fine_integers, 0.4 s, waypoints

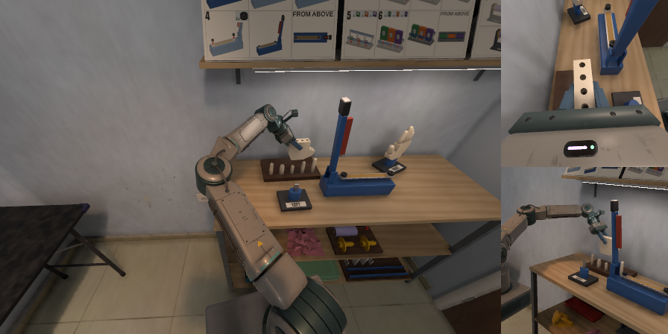R 644 -255 214, -9 -72 -69, -99 13 -1, 30. Base. Camera 6 130 704, 73 -18 -66, -24 -97 0
64439,-25524,21416,16112,-18450,6997,2996,0,0,0

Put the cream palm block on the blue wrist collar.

52137,-17511,20355,15961,-18499,6878,0,-8,1,-6
